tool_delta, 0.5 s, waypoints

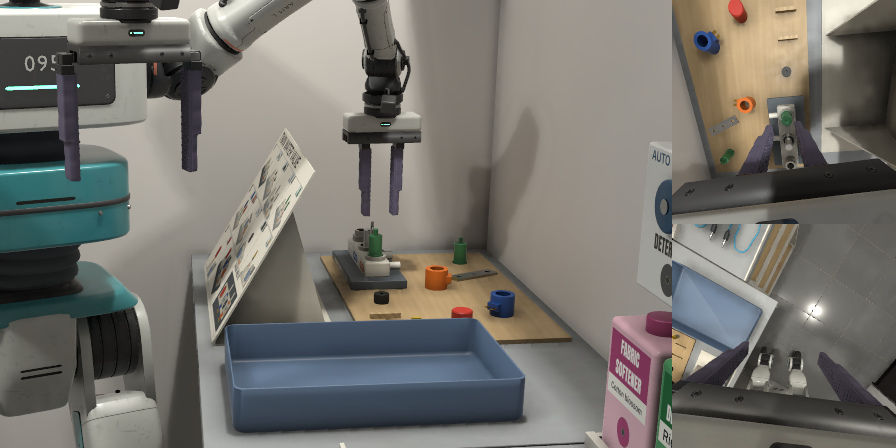R -229 234 1223, 0 100 0, -87 0 -49, 128. L 85 420 1845, 0 100 1, -98 1 -22, 39. Base. Camera 566, 0 24 97, 100 -2 0

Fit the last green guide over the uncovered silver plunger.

R500499500 L409333527499500512500 B500500500
